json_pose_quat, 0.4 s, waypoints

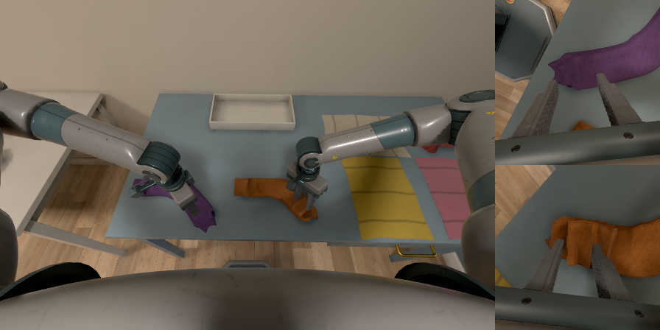R 400 -208 881, -17 -14 -97, 75 62 -22, 43. L 363 190 959, 0 -1 -100, 78 63 0, 60. Base. Head 0 58. Camera 125 1 1584, 53 0 -85, 0 -100 0
{"right": {"position": [0.400, -0.208, 0.881], "rotation": [0.049, -0.422, -0.899, 0.102], "gripper": 0.043}, "left": {"position": [0.363, 0.190, 0.959], "rotation": [0.003, 0.431, 0.903, -0.003], "gripper": 0.060}, "base": [0.000, 0.000, 0.000], "head": [0.000, 1.012]}

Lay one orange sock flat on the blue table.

{"right": {"position": [0.410, -0.203, 0.840], "rotation": [0.002, -0.430, -0.903, 0.008], "gripper": 0.040}, "left": {"position": [0.362, 0.190, 0.959]}, "head": [0.002, 1.011]}
